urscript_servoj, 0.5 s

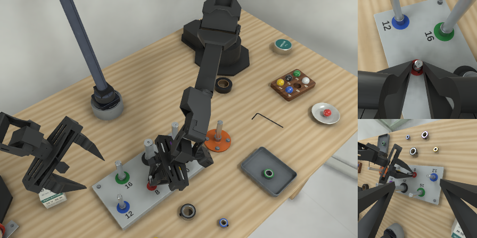R joints 47 -21 120 7 44 -144, 299 -192 217, 34 49 -80, 20 -87 -44, 66. L joints 54 42 65 32 59 108, 327 -60 46, -21 -48 -85, -92 39 1, 15. Camera 668 -260 807, -47 40 -79, 65 76 0
servoj([0.8117, -0.3603, 2.0956, 0.1240, 0.7761, -2.5091]) # right
rq_move(0) # right
servoj([0.9486, 0.7365, 1.1400, 0.5514, 1.0330, 1.8906]) # left
rq_move(197) # left

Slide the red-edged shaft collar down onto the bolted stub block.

servoj([0.9481, 0.7406, 1.1456, 0.5570, 1.0234, 1.8790]) # left
rq_move(139) # left
